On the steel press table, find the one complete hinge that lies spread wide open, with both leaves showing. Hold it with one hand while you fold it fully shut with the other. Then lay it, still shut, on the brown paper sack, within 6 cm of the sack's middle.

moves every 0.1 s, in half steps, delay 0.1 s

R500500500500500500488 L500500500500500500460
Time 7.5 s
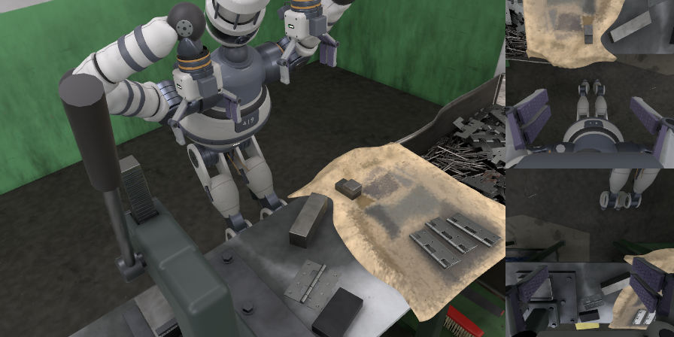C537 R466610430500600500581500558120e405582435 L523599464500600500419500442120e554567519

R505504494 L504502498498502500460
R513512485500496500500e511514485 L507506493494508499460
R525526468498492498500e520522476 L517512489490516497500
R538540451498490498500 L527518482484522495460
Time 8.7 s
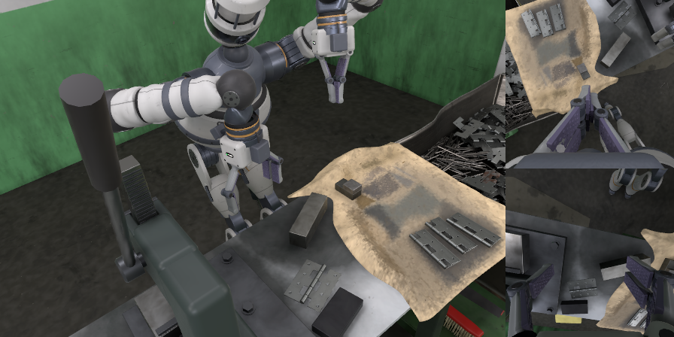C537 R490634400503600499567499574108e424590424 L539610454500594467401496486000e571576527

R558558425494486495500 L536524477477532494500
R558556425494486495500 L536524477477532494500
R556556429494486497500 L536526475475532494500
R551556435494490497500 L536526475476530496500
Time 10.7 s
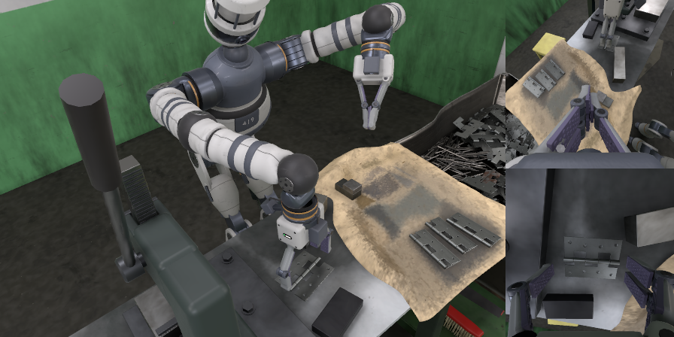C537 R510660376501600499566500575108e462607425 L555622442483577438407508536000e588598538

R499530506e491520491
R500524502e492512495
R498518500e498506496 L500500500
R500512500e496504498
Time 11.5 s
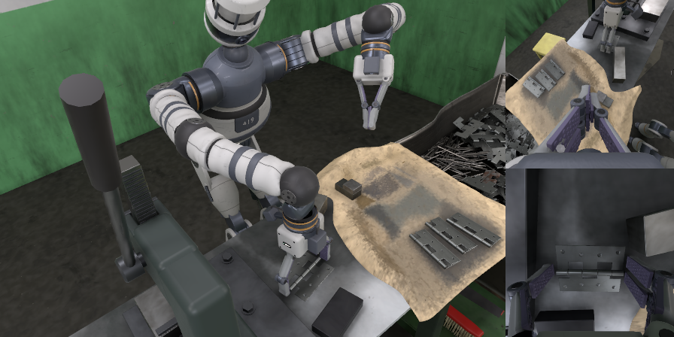C537 R510667377500600500568500574108e460611423 L555622442483577438407508536000e588598538

hold
hold
hold
hold
hold
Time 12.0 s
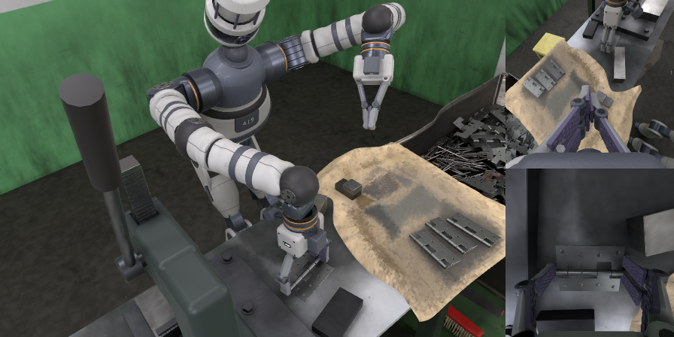C537 R510667377500600500568500573099e460611423 L555622442483577438407508536000e588598538

hold
R500502500500500500492
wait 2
R500492500 L504502498498504500500
R500482500 L507506493496508498500
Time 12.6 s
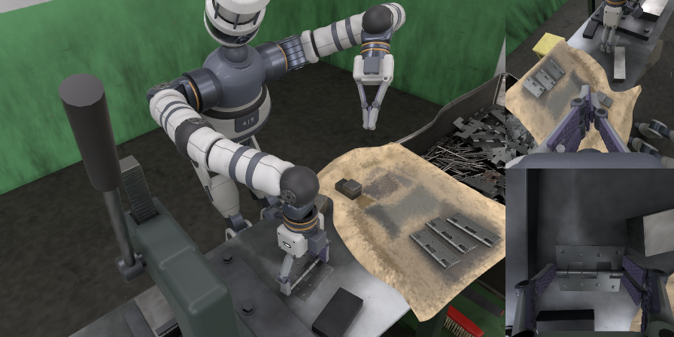C537 R510667377500600500568500574099e460611423 L555622442482577438407508537000e588598538

R500462500 L515512489490514497500
R500446502500496500500 L523516486486520495500
R505434508498482500500 L529518484482524496500
R511428515498462502500 L530520479480526496500
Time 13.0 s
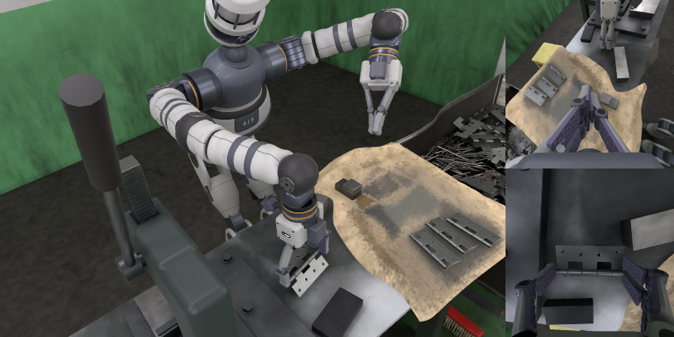C537 R510657378500600500564500577099e461606425 L560625439476572434413515548000e590603539

R522428526496438502500 L532522479480528496500
R535432537494422502500 L530522479480528496500
R546440546490414501500 L530520479480528496500
R553446554490410499500e503472512 L530520479480526496500
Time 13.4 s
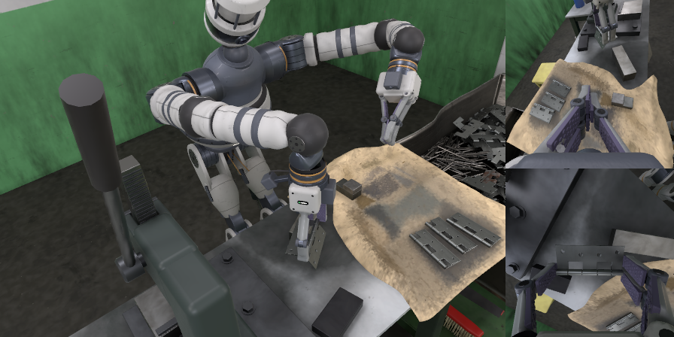C537 R517643385500600495518505598099e464598429 L566629435464563431425525561000e592612539

R560458563492410497500 L530522479480526496500
R564474569494410497500 L530522479479528494500
R568484572494412495500 L531522481479528494500
R573490576493410493500 L530522479479528494500
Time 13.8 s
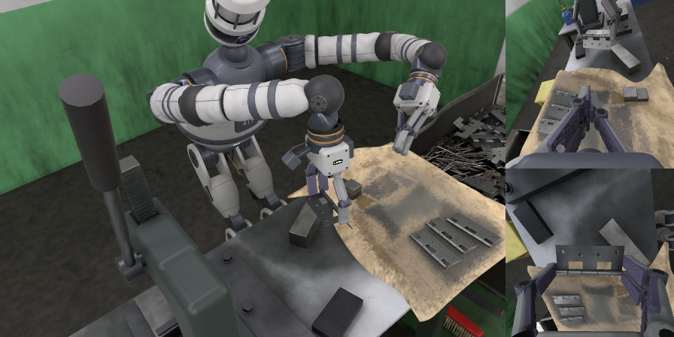C537 R530636399507599491455511588099e466594431 L572633431452554431439536571000e592619535

R573492576495410490500 L528522480480526496500
R571492576497410490500e527506514 L530522479480526496500
R566492573499412490500e533512515 L529520482479524494500
R562494565499414490500e536514519 L525518482481522494500
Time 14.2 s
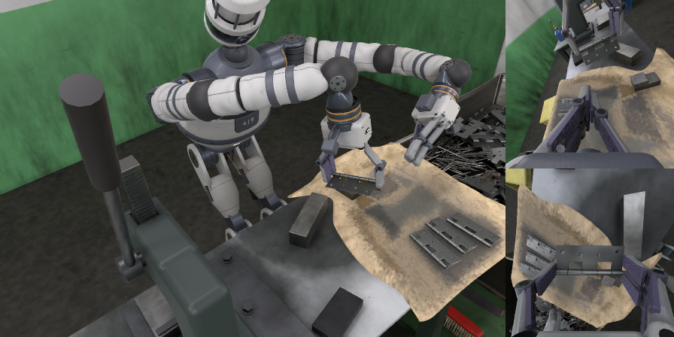C537 R544635414517598496412517543099e471595435 L578638427441546434455548575000e589625526

R546496548499428492500 L519514486488516495500
R529498532500446496500 L511510491492510499500
R513496515502472498500 L506502496496504498500
R504498506502490498500
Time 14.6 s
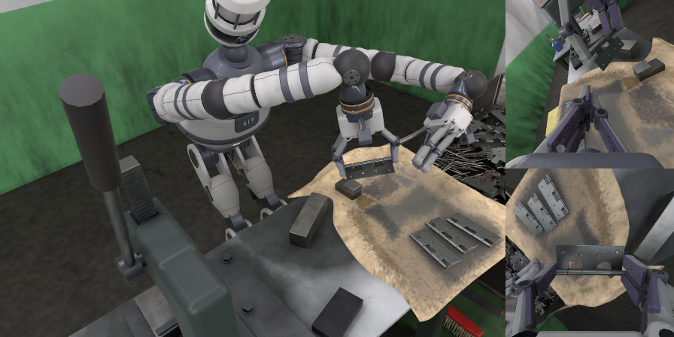C537 R551634422521598504402520506099e477596439 L581640425435543436462554575000e586626519

L500500500
hold
R500500500
L494502497
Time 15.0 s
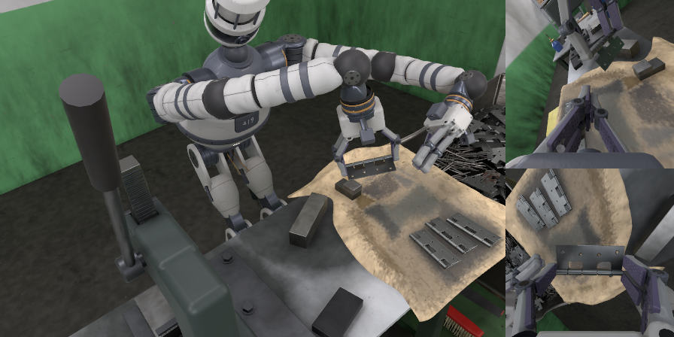C537 R551634422521598505402521505099e477596438 L581640425436543436462554575000e586626520

L477506492
L459512485
L442516481e500522504
L437514489
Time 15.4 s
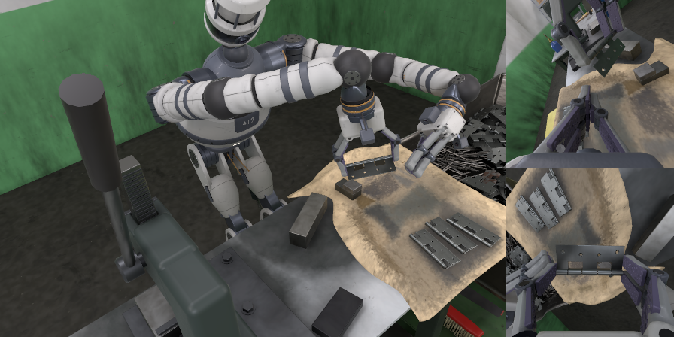C537 R551634422521598505402521505099e477596438 L574642422436543436462554575000e586628520

L441510511
L453504536
L467494555
L473478557
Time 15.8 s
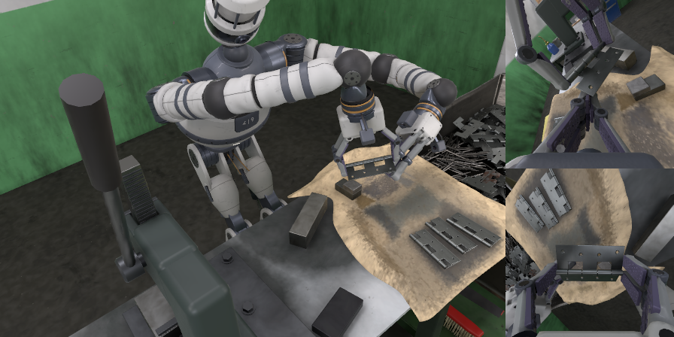C537 R551634422521598505402521505099e477596438 L564643427437543436462555574000e590630530

L474462546
L472448530
L471440514
L470440501e499476486
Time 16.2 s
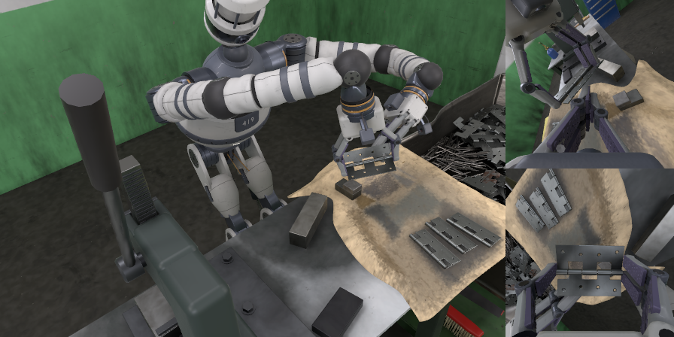C537 R551634422521598505402521505099e477596438 L559635434437543436462555574000e592627536

L471444486
L468456473500500502500
L469470463502496506500
L468488459505494510500
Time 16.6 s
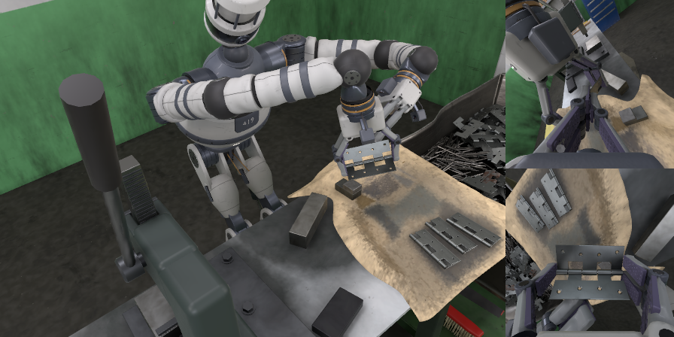C537 R551634422521598505402521505099e477596438 L552624430436543436461553575000e590621530

L468504457507490513500
L473516460507488513500
L477522468507490513500
R500498502 L484526477505492512500
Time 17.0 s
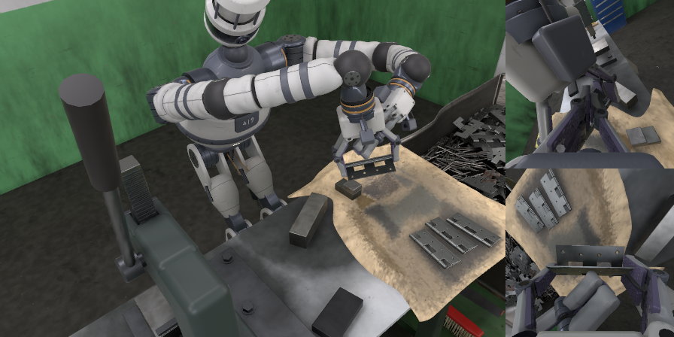C537 R551635421521598505402521506099e476597438 L546626422437540434451545575000e588621525

L487532485
L491532491502498504500
R500494502498500500500 L500530496
L502530498
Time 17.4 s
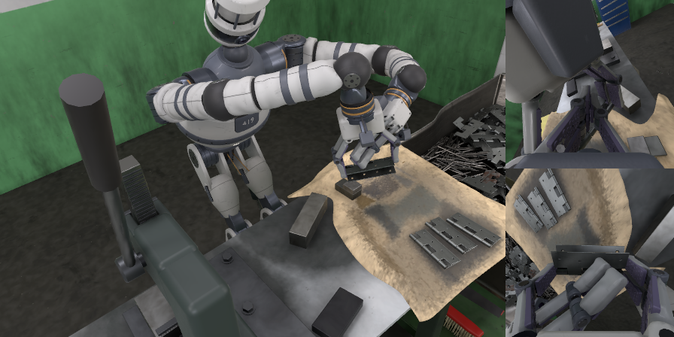C537 R551635422521598505402521505099e476597438 L545629420437539433448543574000e588623524

R500488502 L500528500
L500524500
hold
hold
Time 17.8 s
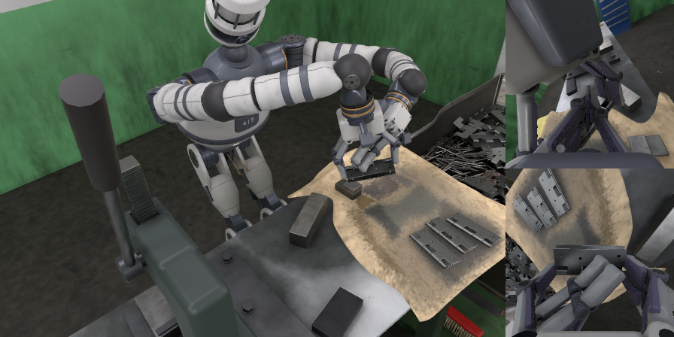C537 R551636422522598505402521505099e476597437 L545631420437538432447543573000e588624524

hold
hold
hold
hold
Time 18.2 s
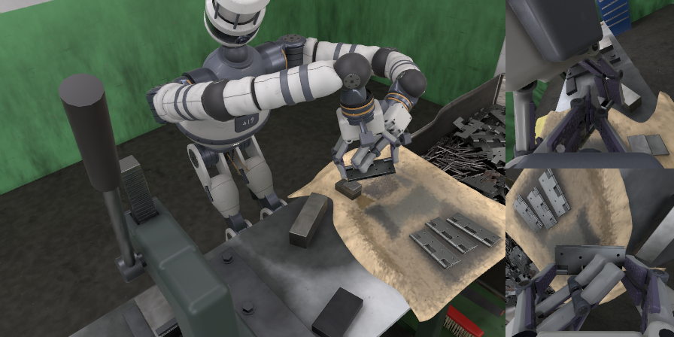C537 R551635422521598505402521505099e476597437 L545631419437538433447543573000e588624524

hold
hold
L498518502e498516496
L500522502e498518496
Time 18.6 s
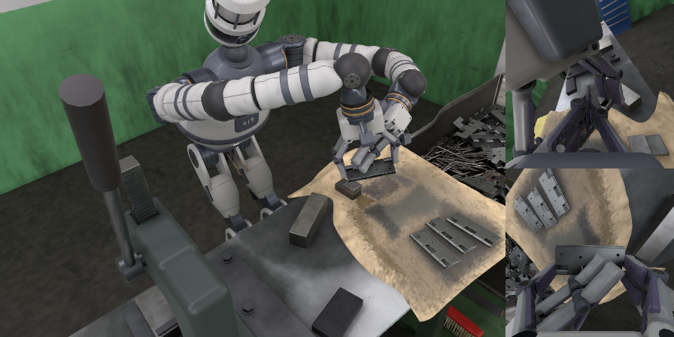C537 R551635422521598505402521505099e476597438 L545631420437538432447543573000e588625524

Le500508500
hold
hold
hold
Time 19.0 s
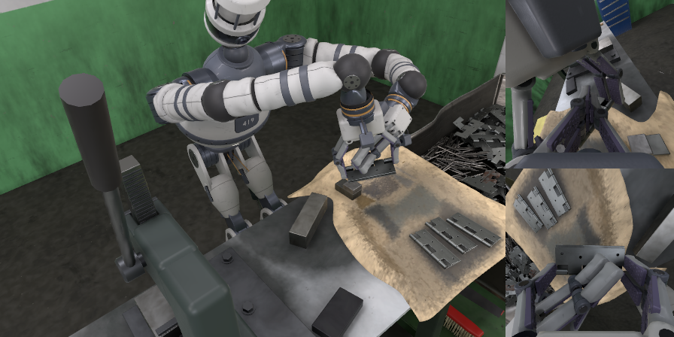C537 R551635422522597505402522505099e476597437 L546632420437538432447543573000e588626524

hold
hold
hold
hold
L498506504
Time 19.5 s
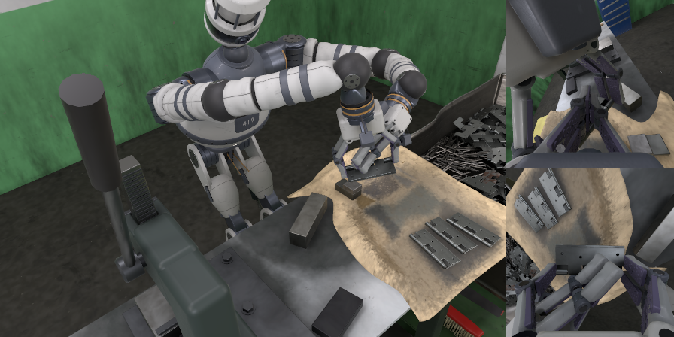C537 R551635422522597505403522505099e476597437 L546632420437538432447543573000e588626524

L499492508
L510474521
L527464536504504498500
L554458550504506498500
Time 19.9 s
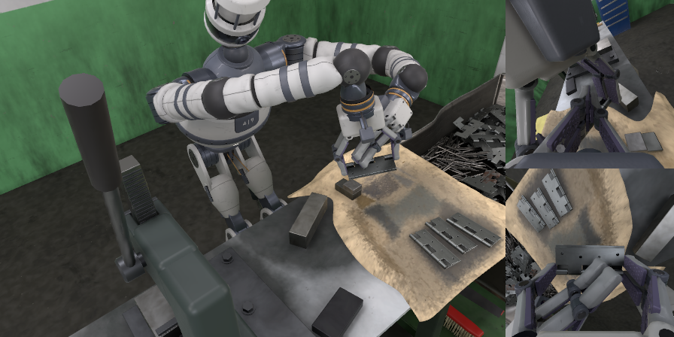C537 R551634422522598504402522505099e476596438 L548627423437540434448542574000e589623526

R500504500 L575462554504508500500
R504508504498494502500 L590464547504510500500
R511512507496488502500 L597464536502510500500e498486494
R519520512492480505500 L596464540502508500500e498484494
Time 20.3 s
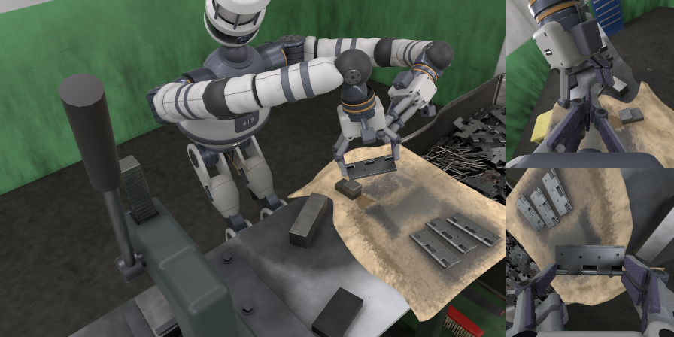C537 R552635422521598504402521501099e478597439 L565619433433541438453541578000e590619530

R525526516490472505500 L589468551502504500540e501484508
R530530522488466505500 L571472552502502500540
R532528521486466505500 L552478540500502500540
R530532518486466505500 L526490522500502498540
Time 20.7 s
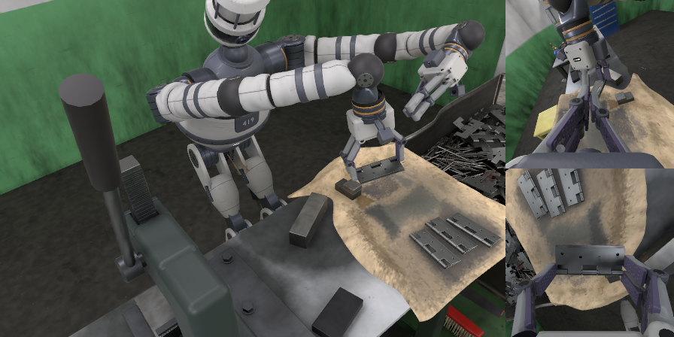C537 R558641426516599501404516478099e486600446 L580614442432542440454540579020e591616532

R525532514486466505500 L511496509500500498540
R519534510488464503500 L502500502500500500540
R515538509488464503500 L500500500500500500540
R514540505488464505500 L500502500500500500540
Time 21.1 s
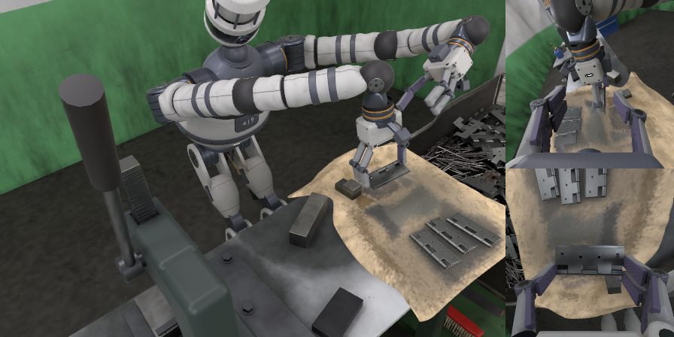C537 R562648428513599496412510453099e491604451 L581613443432542440455540579093e591616532

R512538505488466505500 L500500500500500500527
R512538505488468505500
R510538501488470503500
R510542501492478503500
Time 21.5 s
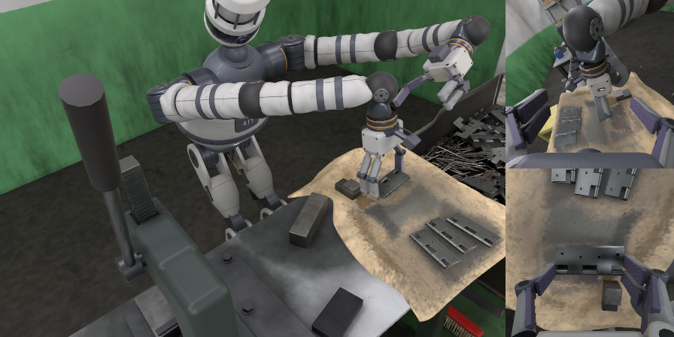C537 R564656429511599491426502433099e493608453 L581613443432542440455540579120e591616532

R508542499494486502500
R506536499
R504530500
R502520500
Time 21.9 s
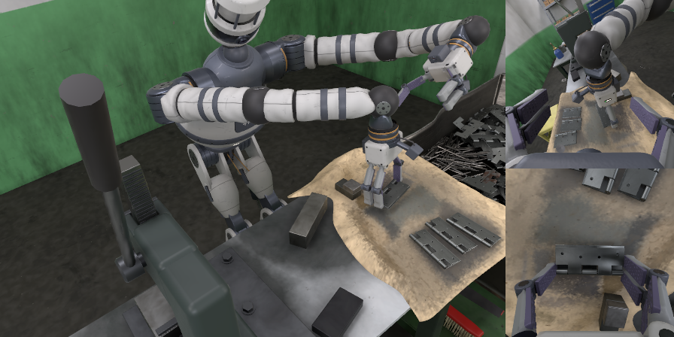C537 R566664429511599489430499429099e494611454 L581613443432542440455540579120e591616532

R502512500
hold
R500500500
hold
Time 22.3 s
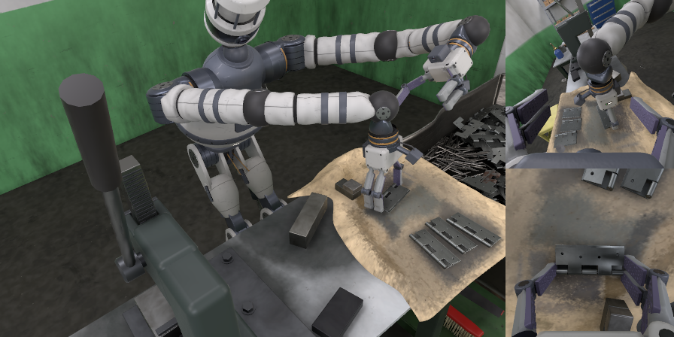C537 R566666429511599489430500429099e494612454 L581613443432542440455540579120e591615532

hold
R500500500500500498511
hold
hold
hold
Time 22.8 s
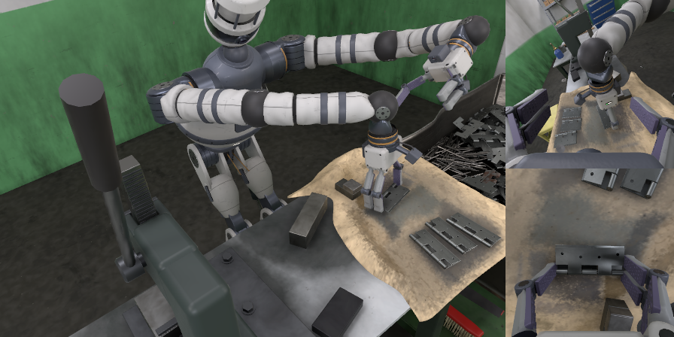C537 R566666429511599489430500429099e494612452 L581613443432542440455540579120e591616532

hold
hold
R500496500500500500509
R500490500
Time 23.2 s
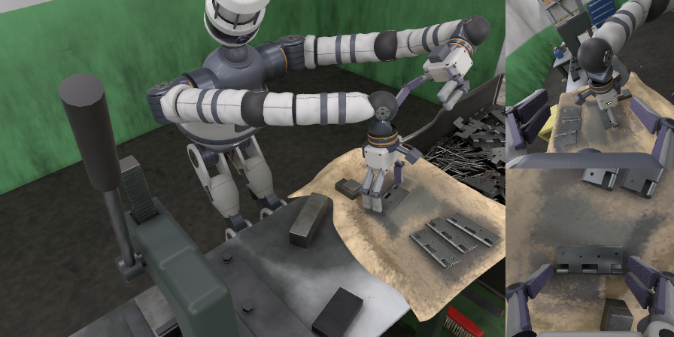C537 R566666429512599489430500429111e494612452 L581613443432542440455540579120e591616532

R496476500
R494460502
R488444505
R483430507e485466489
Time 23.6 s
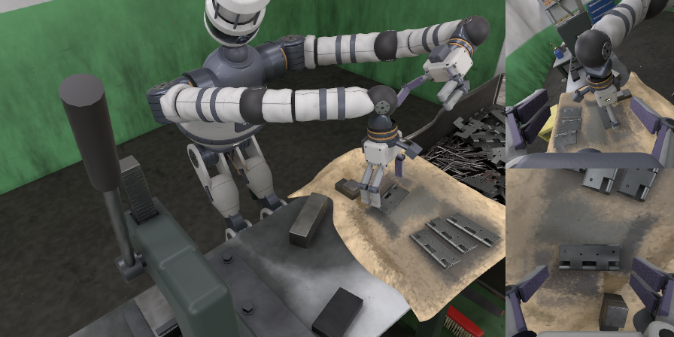C537 R565660430512599488430500429120e492607452 L581613443432542440455540579120e591616532

R479420510
R477420508
R477430510
R483450507
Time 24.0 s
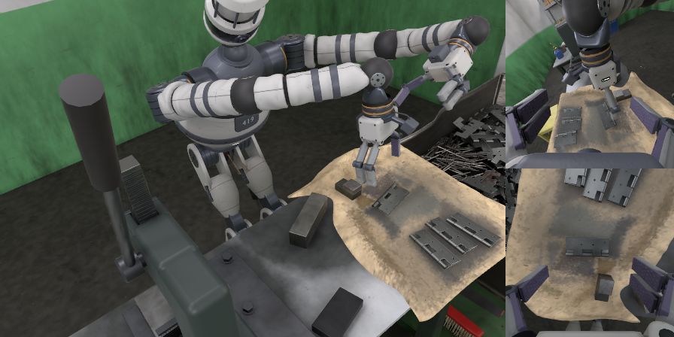C537 R561644431512599488430500429120e488599449 L581613443432542440455540579120e591615532

R490470505
hold
hold
hold
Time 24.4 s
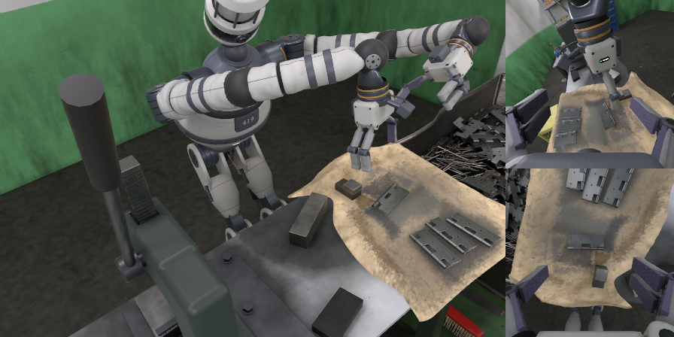C537 R559638432512599488430500429120e487597450 L581613443432542440455540579120e591615532

hold
hold
hold
hold
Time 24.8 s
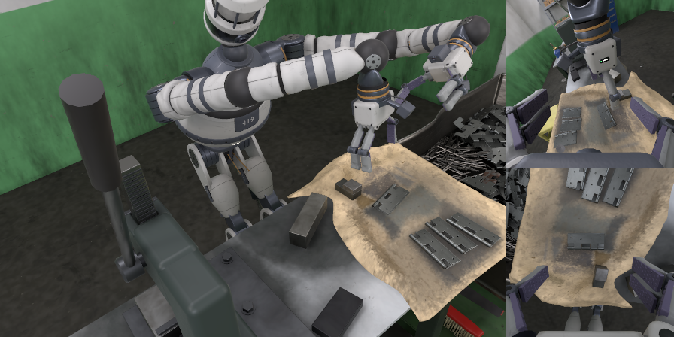C537 R559638432511599489430500429120e487597450 L581613443432542440455540579120e591615532

hold
hold
hold
hold
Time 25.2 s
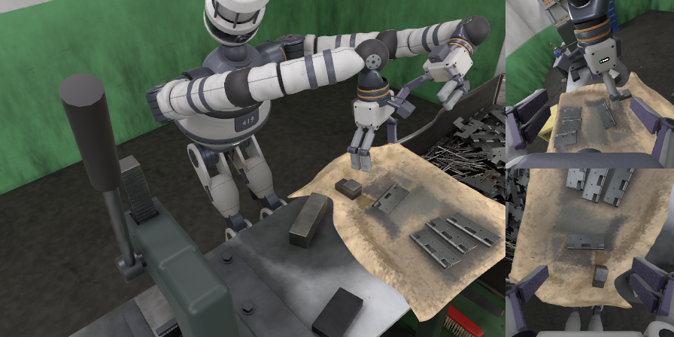C537 R559638432511599489430500429120e487597450 L581613443432542440455540579120e591615532

done
